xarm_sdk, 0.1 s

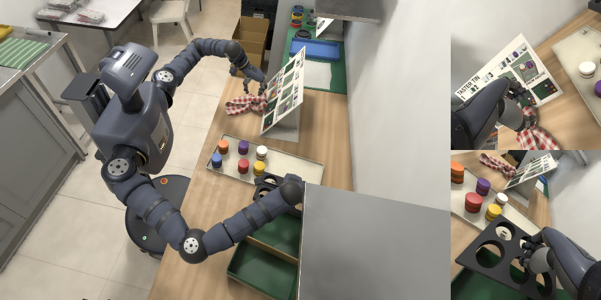R 622 -123 129, 4 0 -100, 26 97 1, 5, tips 15 37 124, 23 56 125, 6 57 125, -10 42 56, -22 41 51. L 451 329 205, 0 0 -100, -100 0 0, 40, tips 15 -19 124, 21 -74 125, 4 -75 125, -12 -75 122, -28 -77 109. Base. Camera 470 -594 1002, -10 58 -81, 99 16 0
right.set_servo_cartesian([621.7, -123.3, 128.8, 179.5, 2.4, 165.2])
right.set_gripper_position(43)
right.move_thumb(14.8, 36.5, 124.3)
right.move_index(23.5, 56.1, 125.4)
right.move_middle(6.4, 56.6, 125.1)
right.move_ring(-9.9, 42.2, 56.1)
right.move_little(-21.7, 41.4, 50.7)
left.set_servo_cartesian([450.5, 329.3, 204.8, 180.0, 0.0, -90.0])
left.set_gripper_position(358)
left.move_thumb(15.1, -19.1, 124.2)
left.move_index(21.0, -74.5, 125.2)
left.move_middle(4.1, -74.6, 124.8)
left.move_ring(-12.4, -74.8, 121.7)
left.move_little(-27.6, -76.9, 109.0)
base.move(0.0, 0.0, 0.0)

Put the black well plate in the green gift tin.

right.set_servo_cartesian([607.0, -174.4, 132.7, 179.7, 2.9, 164.9])
right.set_gripper_position(0)
right.move_thumb(15.9, 47.6, 120.9)
right.move_index(22.3, 50.7, 123.6)
right.move_middle(5.6, 52.2, 122.9)
right.move_ring(-10.4, 41.7, 56.7)
right.move_little(-21.1, 40.6, 51.3)
left.set_servo_cartesian([450.4, 329.6, 204.6, 180.0, 0.0, -90.0])
left.set_gripper_position(356)
left.move_thumb(14.7, -19.4, 123.7)
left.move_index(21.0, -74.6, 125.2)
left.move_middle(4.1, -73.8, 124.5)
left.move_ring(-12.5, -74.6, 121.7)
left.move_little(-27.5, -77.1, 109.0)
